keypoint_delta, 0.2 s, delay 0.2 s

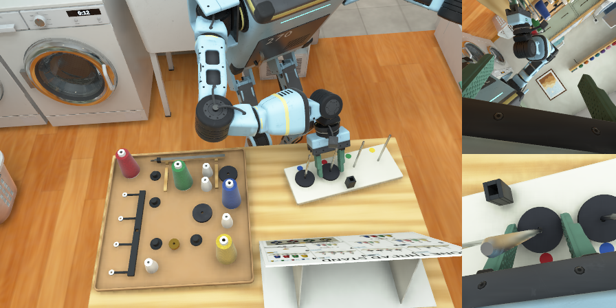R 236 970 584, 13 87 -48, -97 1 -25, 55. L 541 690 645, -91 38 -15, -19 -73 -65, 110. Base. Camera 1008, -5 83 56, 100 6 0

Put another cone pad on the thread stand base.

R500504500490500496509500501 L500500500 B500500500
